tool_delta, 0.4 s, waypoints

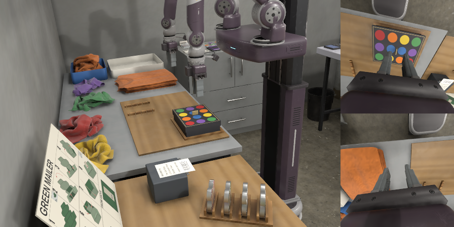R -30 476 1767, 0 100 -1, 36 -1 -93, 42. L 77 473 1270, 0 100 0, 26 0 -97, 30. Base. Camera 634, -3 40 91, 100 8 0

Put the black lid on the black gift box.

R500500500 L524500453500501500500 B500500500
